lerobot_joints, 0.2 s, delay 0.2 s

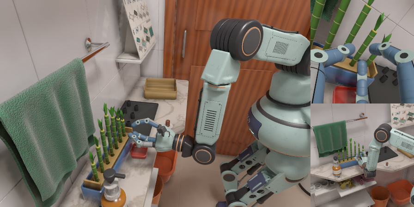R joints -37 63 106 49 -91 82, 558 221 140, 98 -22 2, -22 -98 1, 26, tips 0 -21 147, 18 10 147, -19 10 147. Torso joints 286. Base. Camera 420 768 594, 10 -85 -51, -99 -12 1
{"j1.pos": -37.2, "j2.pos": 62.7, "j3.pos": 106.0, "j4.pos": 49.1, "j5.pos": -90.9, "j6.pos": 82.3, "grip.pos": 19, "thumb_x.pos": 0.0, "thumb_y.pos": -21.3, "thumb_z.pos": 147.0, "index_x.pos": 18.3, "index_y.pos": 10.5, "index_z.pos": 146.9, "middle_x.pos": -18.5, "middle_y.pos": 10.4, "middle_z.pos": 147.0, "t1.pos": 285.8, "forward.pos": 0.0, "left.pos": 0.0, "turn_left.pos": 0.0}

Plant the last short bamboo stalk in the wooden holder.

{"j1.pos": -41.9, "j2.pos": 60.9, "j3.pos": 107.5, "j4.pos": 53.9, "j5.pos": -91.7, "j6.pos": 81.6, "grip.pos": 18, "thumb_x.pos": 0.0, "thumb_y.pos": -22.2, "thumb_z.pos": 147.9, "index_x.pos": 18.8, "index_y.pos": 10.7, "index_z.pos": 146.8, "middle_x.pos": -17.9, "middle_y.pos": 11.1, "middle_z.pos": 147.0, "t1.pos": 285.8, "forward.pos": 0.0, "left.pos": -0.2, "turn_left.pos": 0.0}
